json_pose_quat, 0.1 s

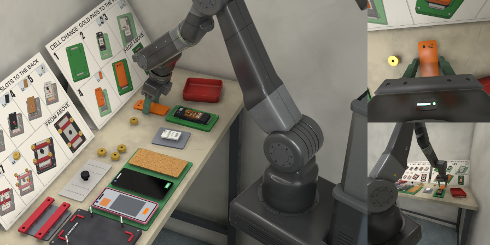R 604 -21 17, 29 8 -95, 28 -96 1, 57. Camera -565 1075 1144, 55 -58 -60, -74 -67 -3
{"arm": {"position": [0.604, -0.021, 0.017], "rotation": [0.018, -0.979, -0.141, -0.149], "gripper": 0.057}}

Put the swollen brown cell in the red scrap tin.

{"arm": {"position": [0.604, -0.022, 0.021]}}
